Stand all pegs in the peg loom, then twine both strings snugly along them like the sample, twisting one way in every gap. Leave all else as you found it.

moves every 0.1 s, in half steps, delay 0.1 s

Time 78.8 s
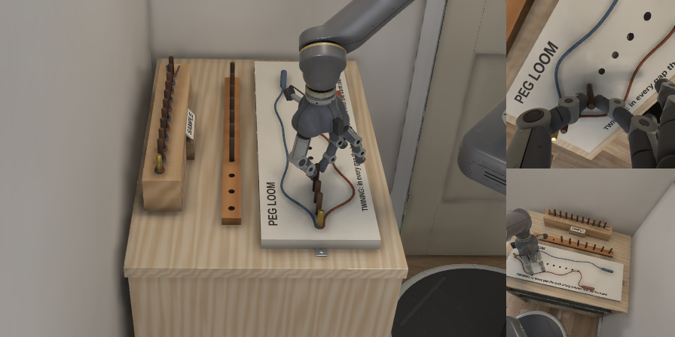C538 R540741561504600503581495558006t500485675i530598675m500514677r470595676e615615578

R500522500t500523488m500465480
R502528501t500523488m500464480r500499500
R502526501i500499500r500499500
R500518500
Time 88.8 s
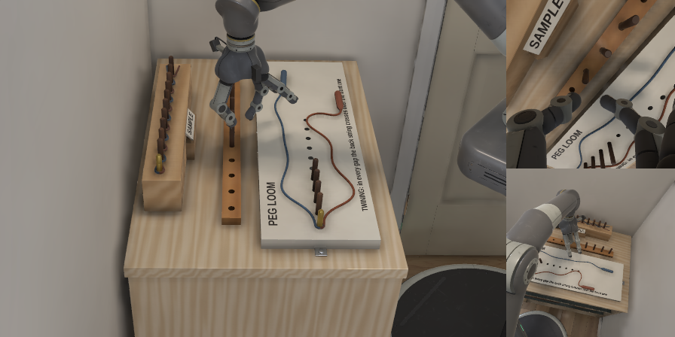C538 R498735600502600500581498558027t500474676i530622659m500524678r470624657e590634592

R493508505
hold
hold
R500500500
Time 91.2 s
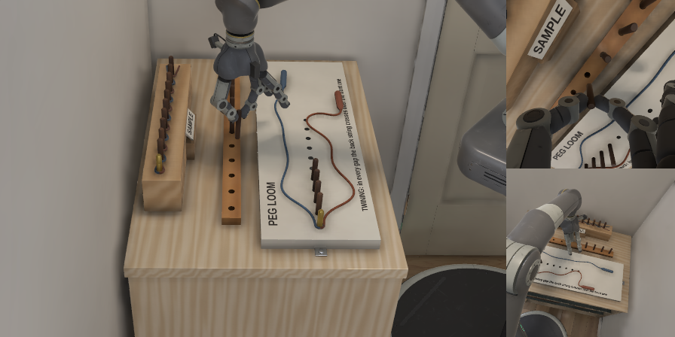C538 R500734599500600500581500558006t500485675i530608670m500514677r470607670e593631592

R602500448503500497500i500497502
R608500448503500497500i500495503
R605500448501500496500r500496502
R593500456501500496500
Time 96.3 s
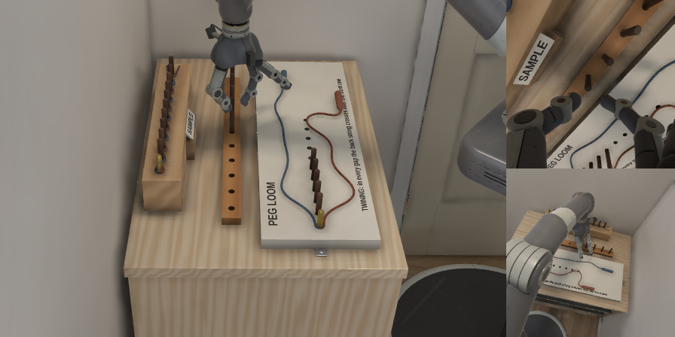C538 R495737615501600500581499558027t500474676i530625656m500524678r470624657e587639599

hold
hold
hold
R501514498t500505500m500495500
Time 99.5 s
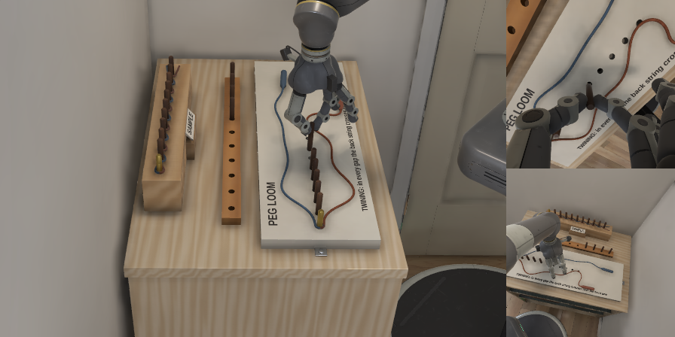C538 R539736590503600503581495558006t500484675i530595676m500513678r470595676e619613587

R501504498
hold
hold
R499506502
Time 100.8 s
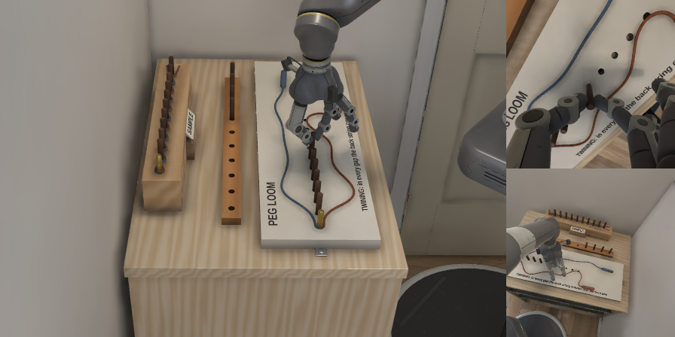C538 R539741590504600502581496558006t500484675i530595676m500513678r470595676e617614587

R500524500t500523489m500463479
R500530500t500523488
R503530500m500463479
R503522500i500499500r500499500
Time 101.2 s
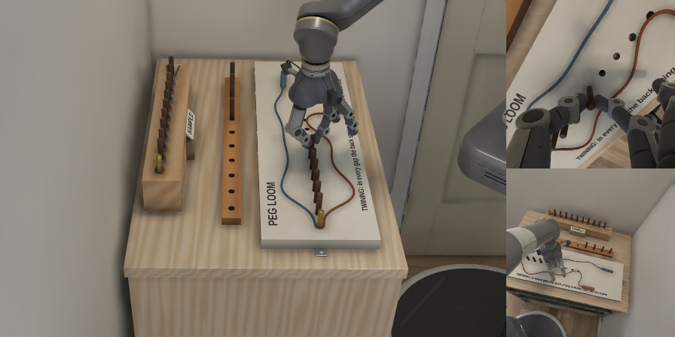C538 R539744590504600502581496558005t500485674i530595676m500513677r470595676e614615587

hold
hold
R500504500t500517492m500471485
R500500500t500506498m500489496
R500498500t500499500m500501500
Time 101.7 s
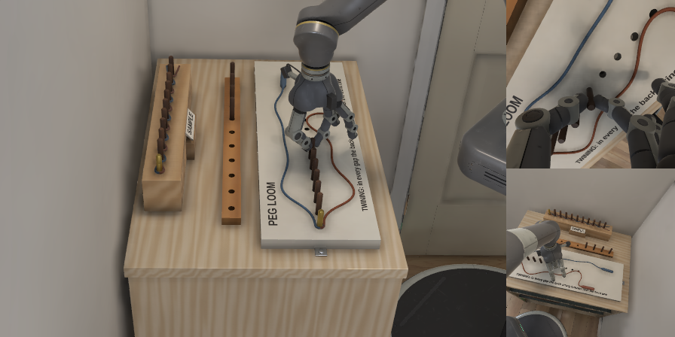C538 R539745590504600503581495558005t500485674i530594676m500513678r470594676e614615587

R500492500t500498500m500502500
R500476500t500497500m500503500
R500458500t500496499m500503499
R495452506t500491500i500515493m500508499r500513493
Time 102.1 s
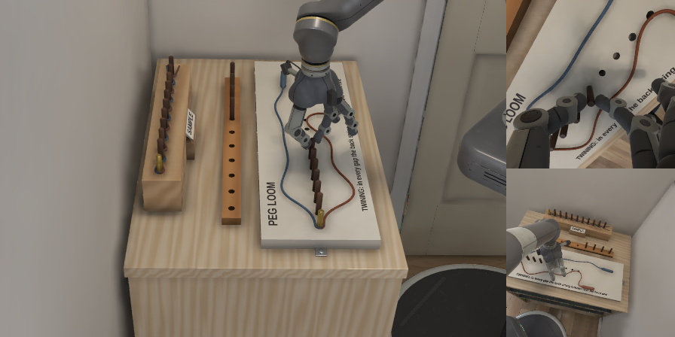C538 R539740589504600502581496558012t500481675i530594676m500517678r470594676e617614587

R485460514t500493501i500520489m500507500r500517491
R464478533500500500500i500522487r500522487
R444492550i500517488r500515490
R428502565499500502500t500498501r500512491
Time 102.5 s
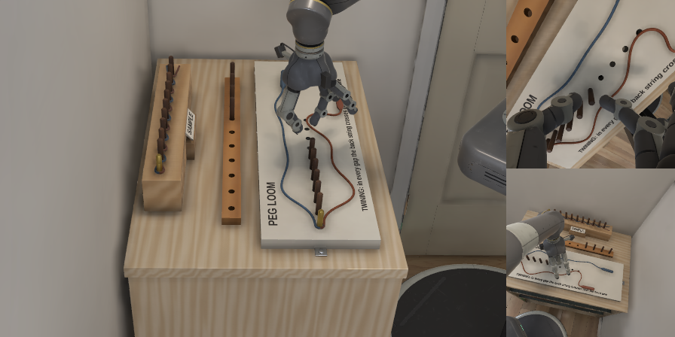C538 R534735594503600503581496558025t500475675i530615665m500523678r470613666e617614588

R420502571497500503500i500507494r500509493
R418502575
R416502573499500504500
R416504573r500501499
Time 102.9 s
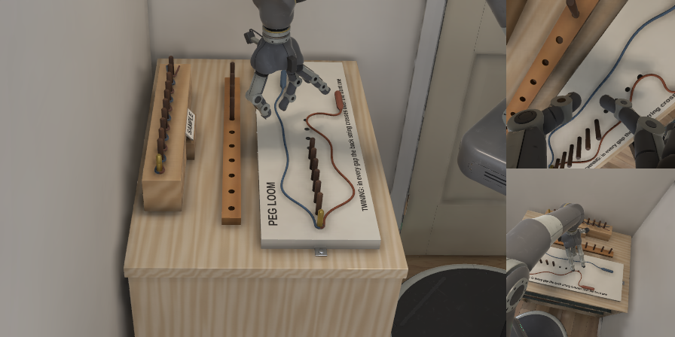C538 R514735612502600501581497558026t500474676i530624657m500523678r470624657e601625595

R418502572e444558541
R424502567499500504500e448560540
R435502558i500501500e454556532
R456506539
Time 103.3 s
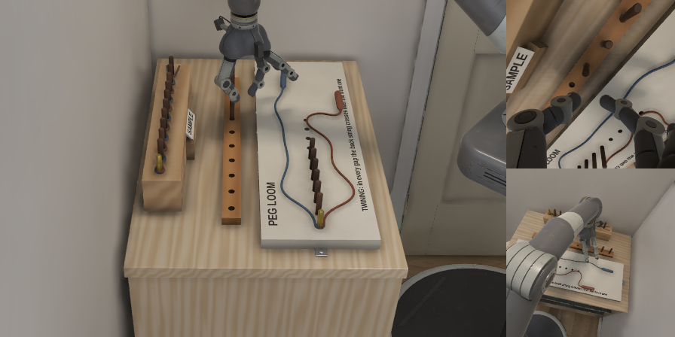C538 R497736627501600500581499559026t500474676i530624657m500523678r470624657e589638603

R476512522
R491510508
hold
hold
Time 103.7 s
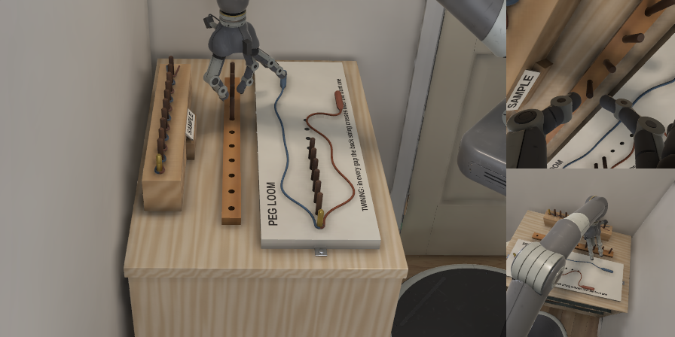C538 R494737630501600500581499559026t500474676i530625657m500523678r470624657e586642605

hold
hold
R500514500t500505500m500497501
R500528500m500496501
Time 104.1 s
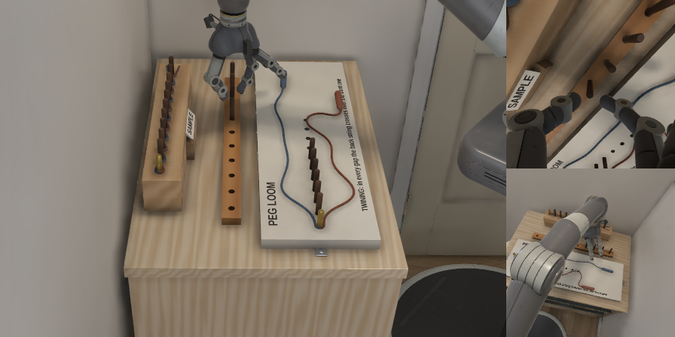C538 R494737629500600501581500559026t500474676i530625657m500523678r470624657e586641605

R500534500t500505500m500495500
R499530502t500505500m500494500
R500518500t500505500m500494500
Rt500505500m500494500
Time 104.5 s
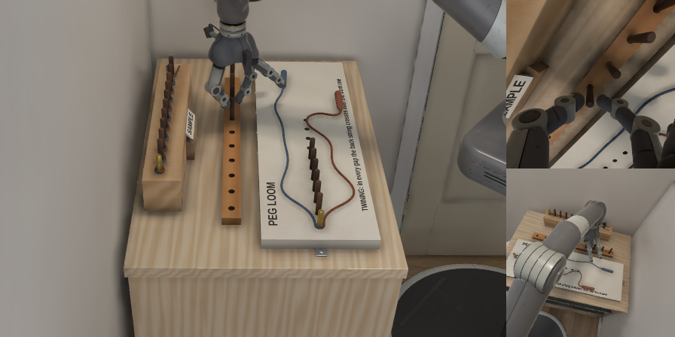C538 R494744630500600500581500559015t500480676i530625657m500518678r470624657e585643605

Rt500505500m500494500
Rt500502500m500497500
Rt500505498i500498502m500491496r500498502
R502498501t500511495i500494506m500482491r500494505
R502490501t500515493i500493506m500476488r500493506
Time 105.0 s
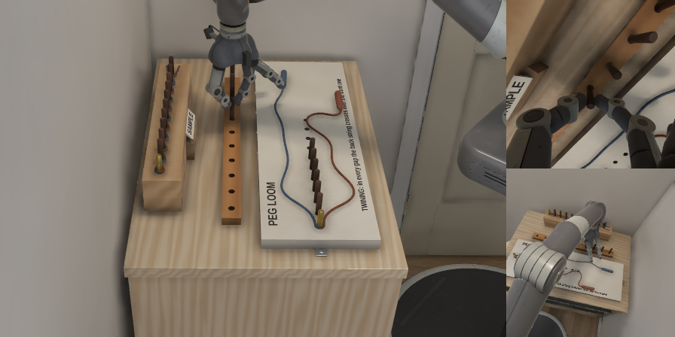C538 R494745629500600501581500559008t500483676i530625657m500514679r470624657e584644605

R500480500i500492506r500492506
R500470500t500515494i500492506m500477489r500492506
R501462498i500492506r500492506
R507462495i500492505r500492505
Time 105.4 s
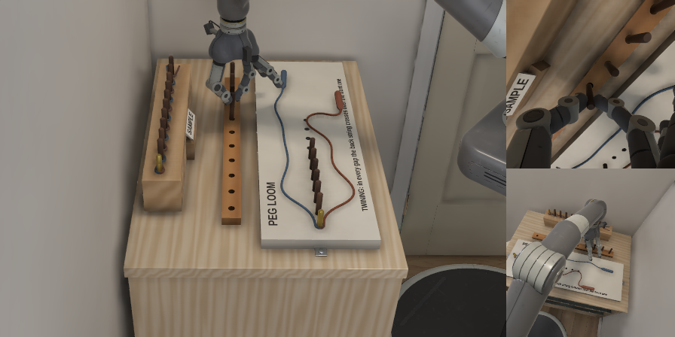C538 R494741630500600500581500559006t500484675i530616664m500513678r470615664e585642605

R516468490i500492505r500492505
R536482476i500492505r500492505
R557492462500500497500i500492505r500492505
R575498449501500496500i500492504r500492505
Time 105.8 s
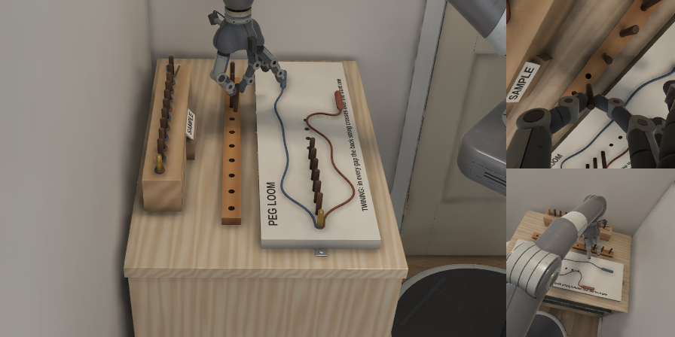C538 R498734627500600500581500559006t500484675i530606671m500513678r470606670e590636603

R585500444r500493504
R590500440503500497500
R590500440i500496502r500498501
R589500439501500496500
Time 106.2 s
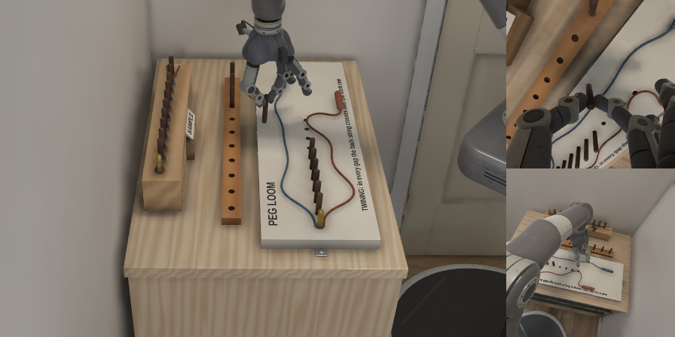C538 R516734615501600502581498558006t500484675i530598675m500513678r470598675e603623596

R586500442501500496500
R573500449
R557502462501500496500
R534512476
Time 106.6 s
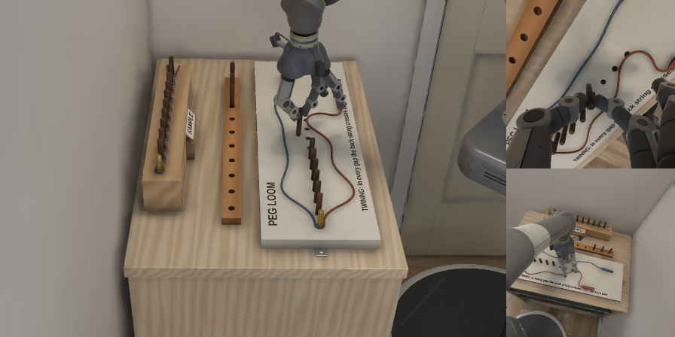C538 R534734602503600503581496558006t500484675i530595676m500513678r470597676e617614590

R515520489
R505514497
R501504498
hold
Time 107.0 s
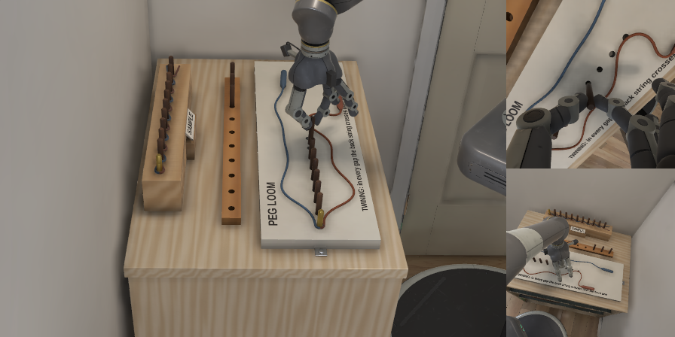C538 R539737599504600503581495558006t500484675i530595676m500513678r470597676e618613589

R500500500
hold
R499506502
R499512502
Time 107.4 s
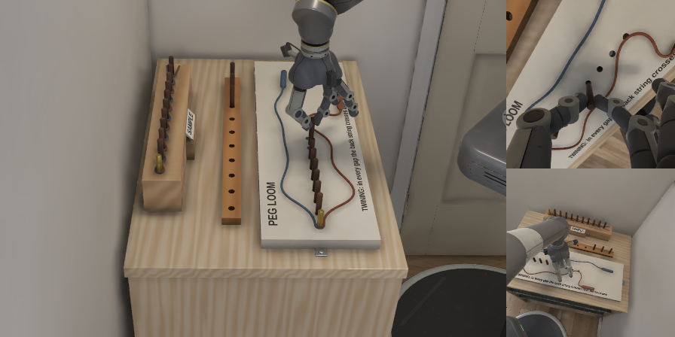C538 R539737599504600503581495558006t500484675i530595676m500513678r470597676e618613589

R499512502
R500510500
R500512500
R500512500
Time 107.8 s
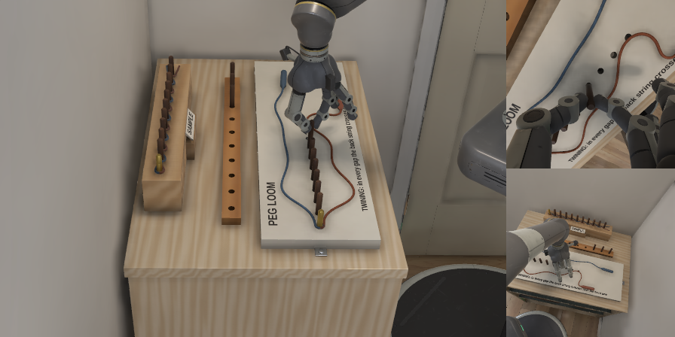C538 R539740599505600503581495558006t500484675i530595676m500513678r470597676e616614589

R500508500
hold
hold
R500514500t500521490i500501499m500467482
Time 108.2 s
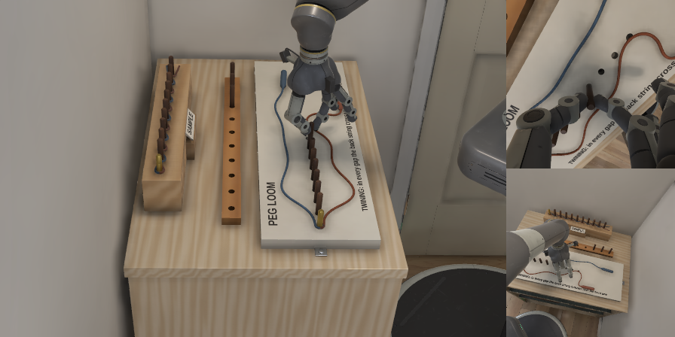C538 R539741599504600503581495558005t500484675i530595676m500513678r470597676e616615589

R502524501t500524488m500462478
R503530500
R501530498t500524488i500499500m500462478r500499500
R500522500
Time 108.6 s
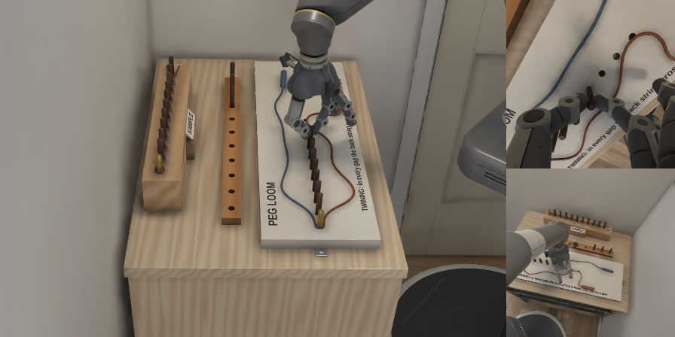C538 R539745599504600503581495558005t500485675i530596676m500513678r470597676e614615589

hold
Rr500498500
hold
Rt500518492m500470485r500499500
R502504501t500506498m500489496r500501500
R502500501t500499500m500501500r500502500
R500498500t500498500m500502500
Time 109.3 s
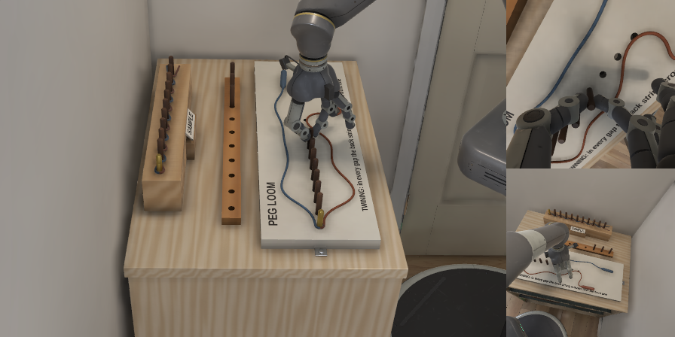C538 R539745599504600503581495558006t500484675i530594676m500514678r470595676e614616589

R500494500t500497500m500503500
R500476500t500496500m500503500
R500456500t500490500i500514493m500509500r500514492
R494452508t500493500i500520489m500507500r500520488
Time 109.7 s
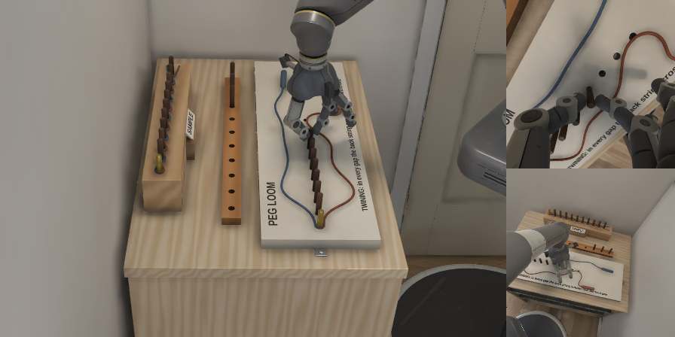C538 R539743599505600503581494558012t500481675i530594676m500517678r470596676e615615589

R483460517r500520487
R463478537499500502500t500498500i500518488r500516489e483510520
R445494555r500510492e461522530
R429502571499500502500i500509493r500507494
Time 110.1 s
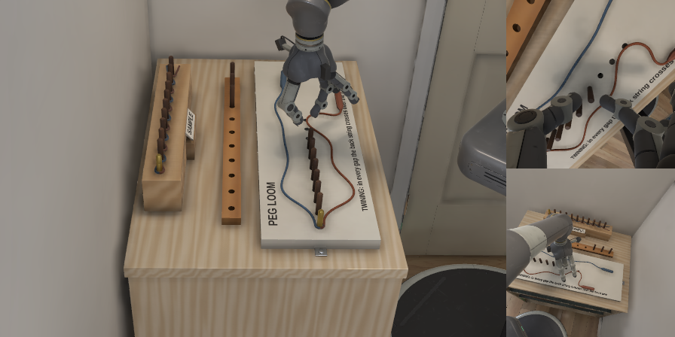C538 R535735603504600503581495558026t500475676i530615665m500524678r470617663e616615591

R418502577497500503500i500504497
R418502580
R420502581499500504500
R418502580499500504500
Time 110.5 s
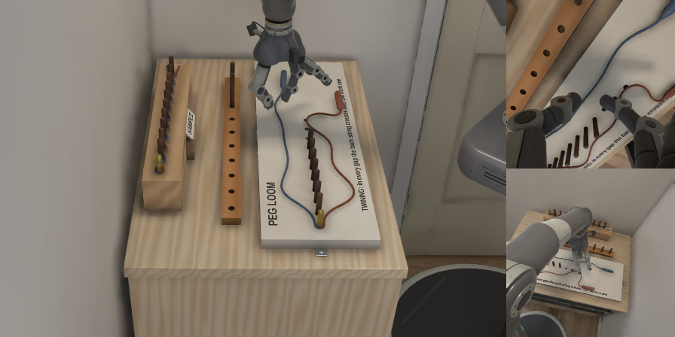C538 R518735619503600501581497558026t500474676i530623658m500524678r470624657e603624598

R420502581i500501499
R425502575499500504500
R434504565
R455508543
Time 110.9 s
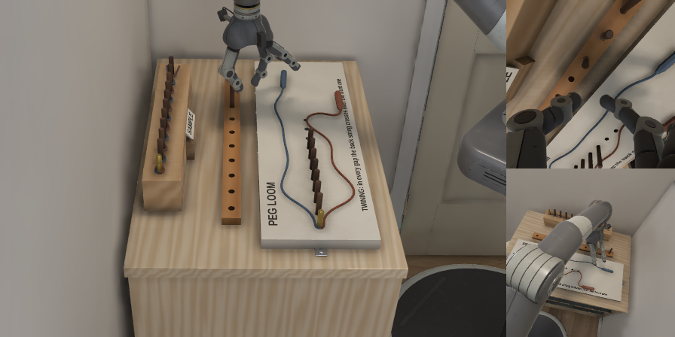C538 R501735637502600500581498559026t500474676i530624657m500524678r470624657e590638607

R475512523500500503500
R491508511
hold
hold
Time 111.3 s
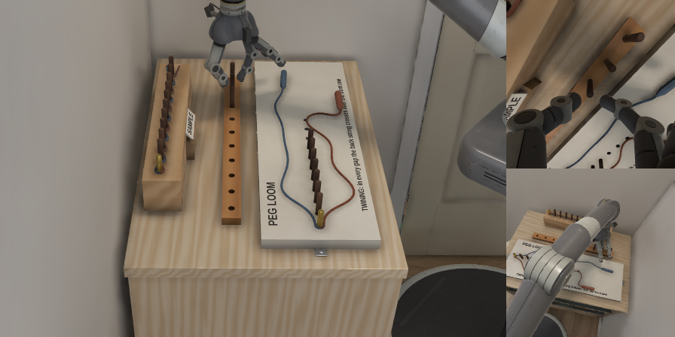C538 R494737643501600500581500558026t500474676i530625657m500524678r470624657e584646611

hold
R500514497t500504500m500495500
R500528500
R500534500t500504500m500495500
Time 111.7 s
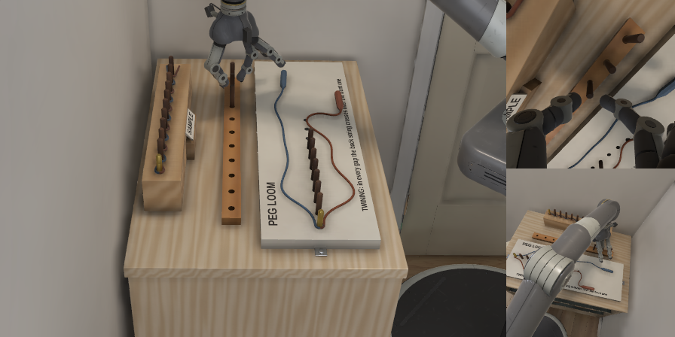C538 R494739643500600500581500559023t500475676i530625657m500522678r470624657e584647611

R500530500t500504500m500495500
R500518500t500504500m500495500
Rt500504500m500495500
Rt500504501m500494500
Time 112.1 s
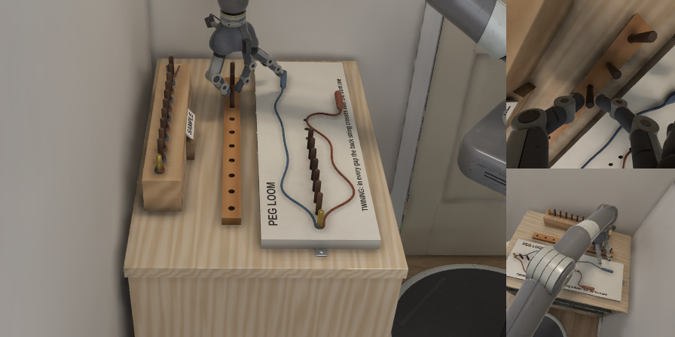C538 R494745643500600500581500559014t500479676i530625657m500517678r470624657e583648611

Rt500504501m500495500
Rt500502499m500496498
R500498500t500507496i500495504m500488494r500496504
R500490500t500512494i500493506m500479490r500493506
